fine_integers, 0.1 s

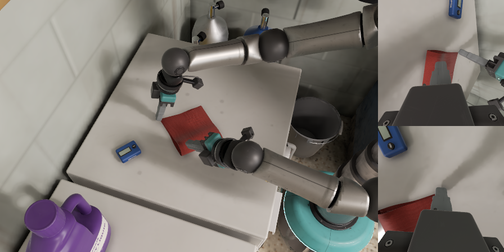R 548 -402 872, 25 -7 -97, -34 -94 -2, 0. L 515 -253 908, 25 -70 -67, 23 -63 74, 0. Camera 710 142 1684, -23 -49 -84, -90 44 -1
54849,-40185,87244,30394,-5387,4006,0,51546,-25288,90789,22734,4052,1724,0

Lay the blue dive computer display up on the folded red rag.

54828,-40139,87261,30400,-5352,3985,3,51622,-25219,90730,22745,4077,1766,0
